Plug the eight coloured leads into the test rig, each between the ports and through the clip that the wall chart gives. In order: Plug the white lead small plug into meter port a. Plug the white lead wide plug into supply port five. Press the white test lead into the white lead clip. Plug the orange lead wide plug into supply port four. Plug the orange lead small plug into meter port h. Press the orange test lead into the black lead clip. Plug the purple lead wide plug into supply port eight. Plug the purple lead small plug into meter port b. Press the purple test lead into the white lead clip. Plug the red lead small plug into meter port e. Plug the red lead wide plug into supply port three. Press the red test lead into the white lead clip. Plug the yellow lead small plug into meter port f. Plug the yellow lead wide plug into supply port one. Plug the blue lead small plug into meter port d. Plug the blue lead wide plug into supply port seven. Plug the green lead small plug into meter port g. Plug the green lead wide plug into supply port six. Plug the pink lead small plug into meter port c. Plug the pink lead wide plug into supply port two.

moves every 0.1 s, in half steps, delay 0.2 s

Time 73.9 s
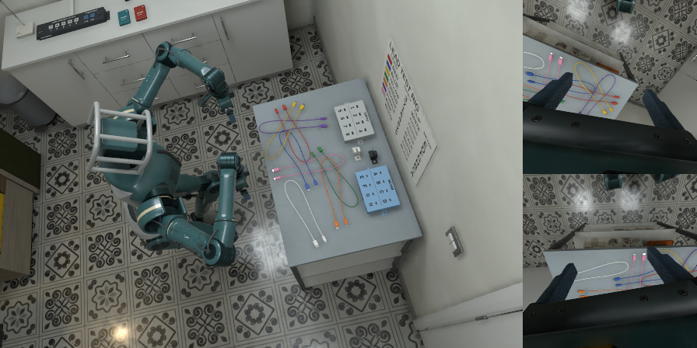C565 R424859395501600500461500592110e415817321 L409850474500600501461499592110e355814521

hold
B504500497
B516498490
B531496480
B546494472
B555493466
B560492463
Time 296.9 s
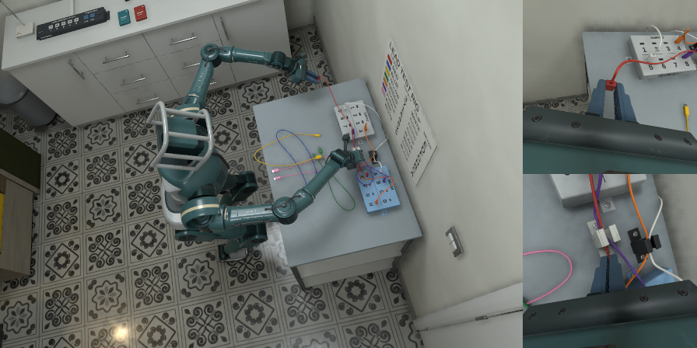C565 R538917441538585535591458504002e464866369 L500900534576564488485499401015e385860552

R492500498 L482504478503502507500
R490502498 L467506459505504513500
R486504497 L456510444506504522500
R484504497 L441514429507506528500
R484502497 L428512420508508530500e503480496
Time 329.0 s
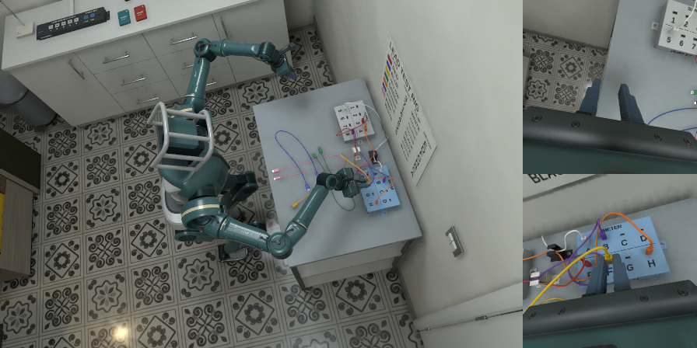C565 R545903405575565516520501402011e458867337 L474883534542590509520501402029e381849551

R502508500
hold
hold
hold
hold
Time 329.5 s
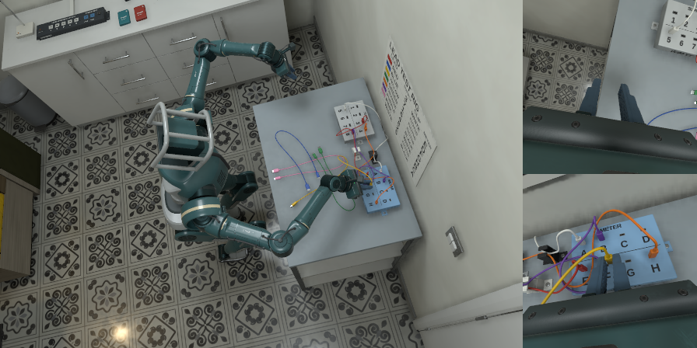C565 R548907406575564516520500402011e459869339 L474883534542590509520501402029e381849551

R502500500500502500500
hold
R500500500
hold
hold
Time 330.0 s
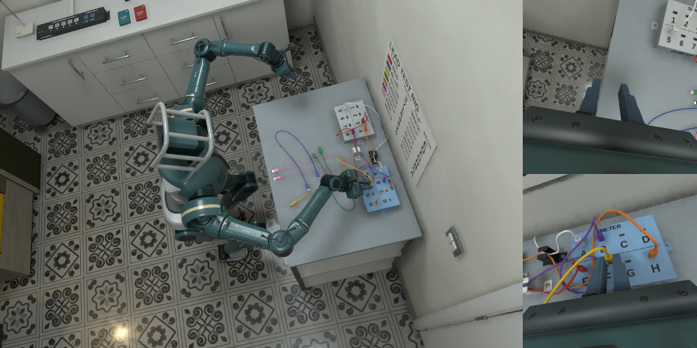C565 R548907406575564515519500402011e459869339 L474883534542590509520501402029e381849551

hold
R500506502
R499512504
R499518506
R499518506
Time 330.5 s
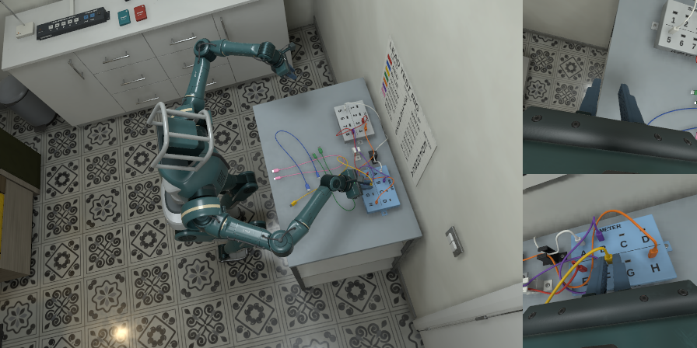C565 R548907406575564515519500402011e459869339 L474883534542590509520501402029e381849551

R500512510
R501506515
R502502519
R504500519
hold
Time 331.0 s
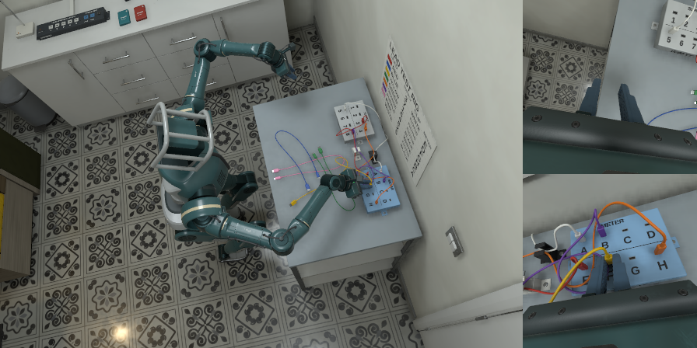C565 R548911408575564515519500402011e460871341 L474883534542590509520501402029e381849551

R502498502
R497498495
R496496491
hold
hold
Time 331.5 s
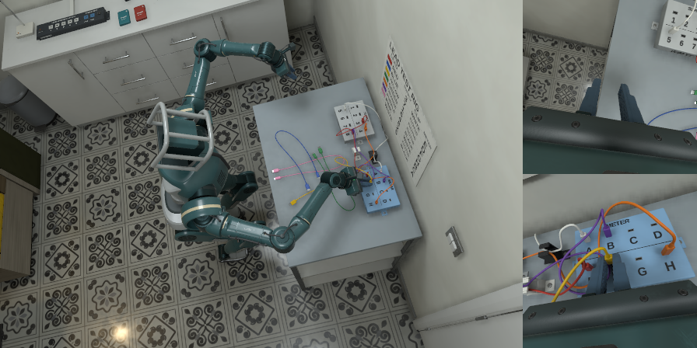C565 R548911410575564515519500402011e460871343 L474883534542590509520501402029e381849551

R502506500
R502512500
R500518500
R500522500
R500528498
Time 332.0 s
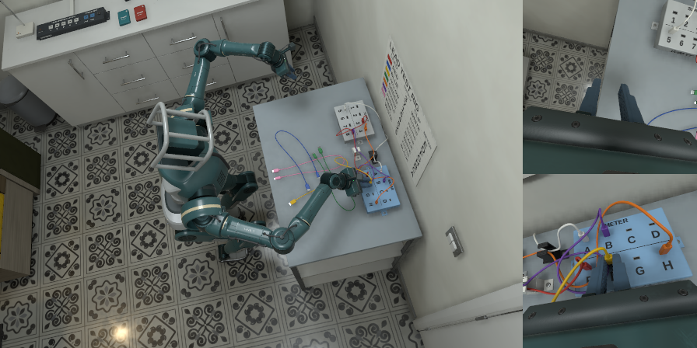C565 R548911409575564515519500402011e460872342 L474883534542590509520501402029e381849551

R500534498
R500534500
R500528500
R500520500
R500512500
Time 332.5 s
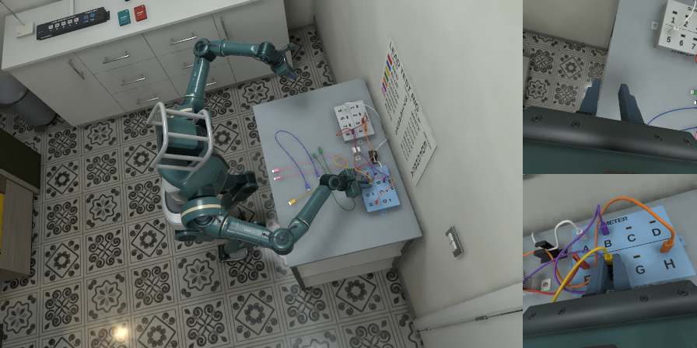C565 R548913409577562515519500402011e460873342 L474883534542590509520501402029e381849551

R500504500
R500498500
R500496500
hold
hold
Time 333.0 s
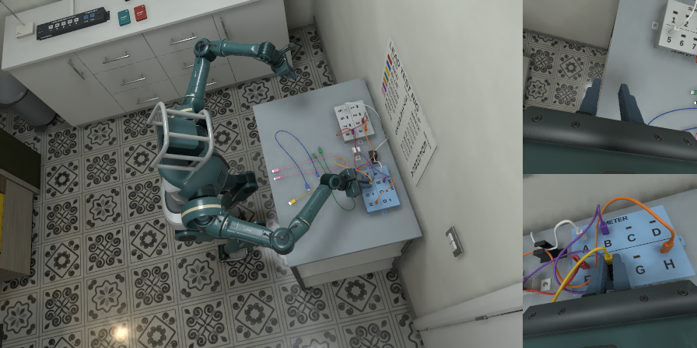C565 R548913409575564515519500402011e460873342 L474883534542590509520501402029e381850551

R500496500500500500510
R500496500500500500509
R498500500
hold
hold
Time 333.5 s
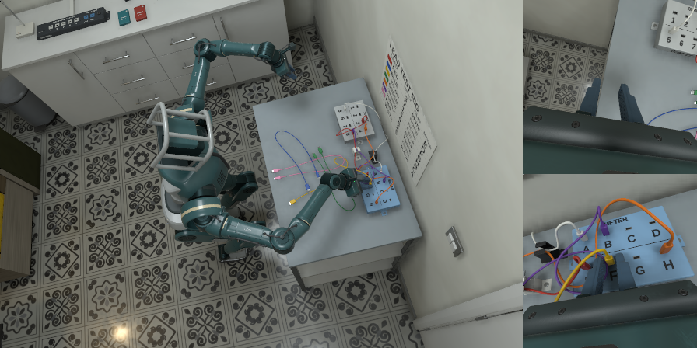C565 R548912409575565515519500402020e460872342 L474883534542590509520501402029e381849551

R500502500
R496498499
R490492498
R480478496
R471466494
R461450492e490472469
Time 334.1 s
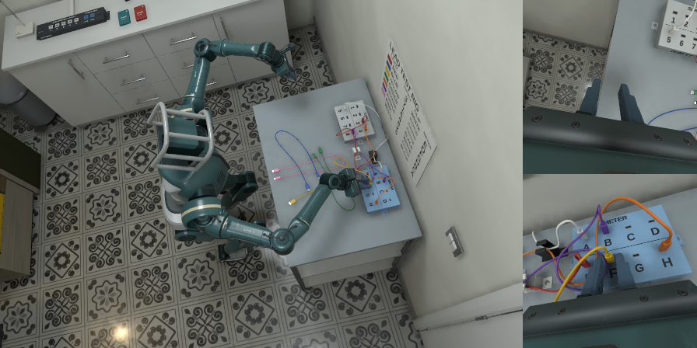C565 R547911409575565515519500402020e460872341 L474883534542590509520501402029e381849551

R449438490e486464467
R443434489
R443442489
R453456491
R461476492
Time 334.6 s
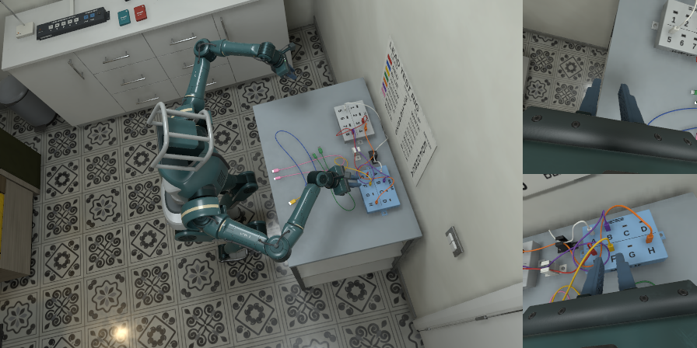C565 R535897406575564515519500402020e457865333 L474883534542590509520501402029e381850551

R476488495
R490496498
hold
hold
hold
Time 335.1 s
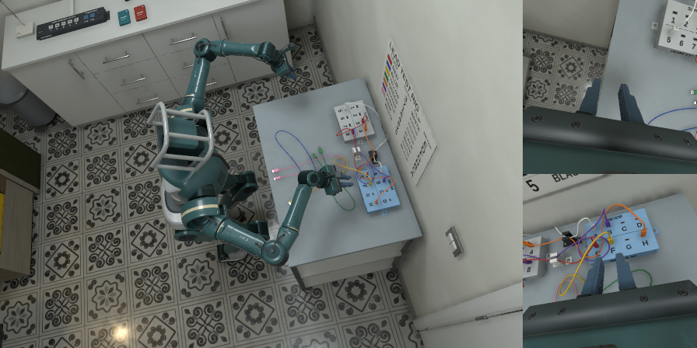C565 R528892405575565515519501402020e454863329 L474883534542590509520501402029e381850551

hold
B500495500
B500487500
B500478500
B500473499
B500472499
B500476500
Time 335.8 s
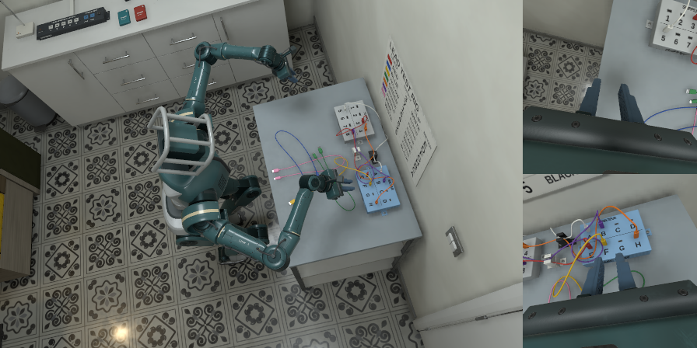C565 R529892399575565515519500402020e455863324 L475883528542590509520501402029e382850547

B500483500
hold
hold
hold
hold
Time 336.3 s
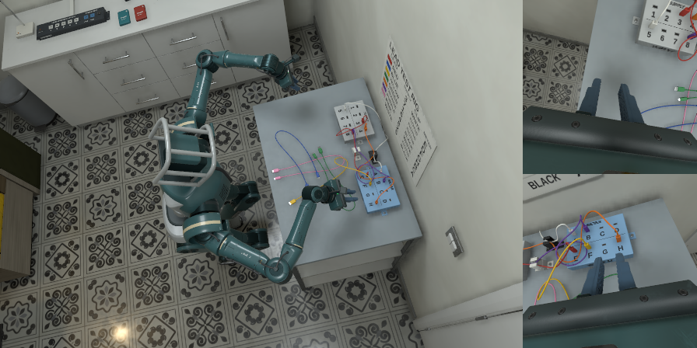C565 R531892390575565515519501402020e457863314 L477883518542590509520501402029e385850536

hold
hold
hold
R494498487499500504505 L499502485499500504500
R489496471498500508500 L496506467496498509500
R482490447498500512500 L494510438493498515500
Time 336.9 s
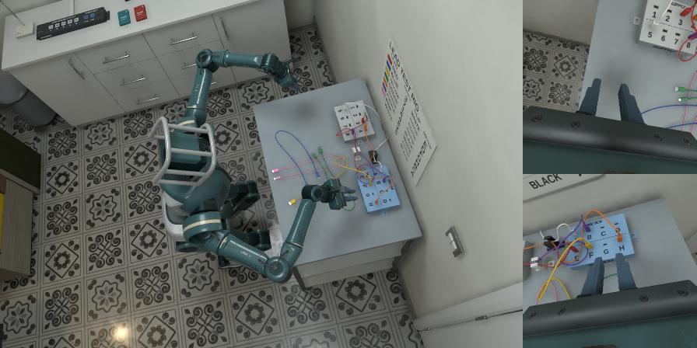C565 R531892390575565515519501402020e457863314 L477883519542590509520501402029e384850537

R473488429496500518500 L491516413490496520500
R464484405495500524500 L488518387488496528500
R458482392495500527500 L485522373487496532500e574468458
R456480385492500529500 L486522367487494534500
R456480385492500529500 L484522366485494534500
